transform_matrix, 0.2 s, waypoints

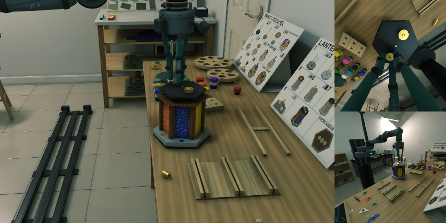R 692 199 1013, 1 -1 -100, 7 -100 1, 25. Base. Camera 569 -766 1360, 9 90 -43, 100 -10 0
matrix: 0.997 0.074 0.015 0.692 0.074 -0.997 -0.010 0.199 0.014 0.011 -1.000 1.013; gripper: 0.025
base: 0.000 0.000 0.000

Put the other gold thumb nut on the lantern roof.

matrix: 1.000 -0.021 0.015 0.692 -0.021 -1.000 -0.004 0.200 0.015 0.004 -1.000 1.013; gripper: 0.018
